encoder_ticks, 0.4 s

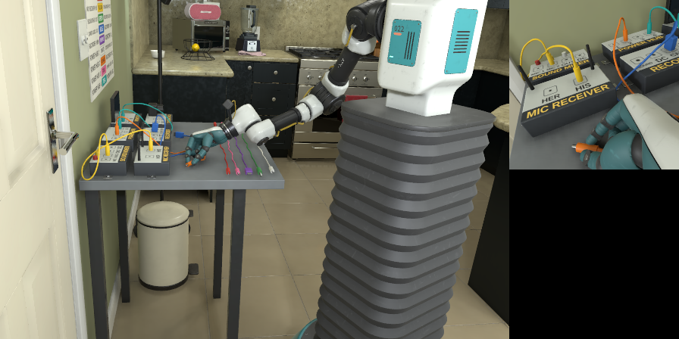R joints -19 36 97 -7 -27 111, 437 -439 867, 64 35 -68, 48 -88 0, 0, tips 15 35 125, 16 56 126, 7 44 66, -10 42 58, -22 41 53. Torso joints 415. Base. Camera 1056 767 1338, -55 -76 -34, -82 56 6
1831,2460,3152,1969,1738,3315,0,15,35,125,16,56,126,7,44,66,-10,42,58,-22,41,53,415,0,0,2048

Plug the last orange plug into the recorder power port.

1833,2460,3152,1986,1743,3294,0,16,45,122,17,49,123,7,44,66,-11,42,57,-21,41,53,415,0,0,2048
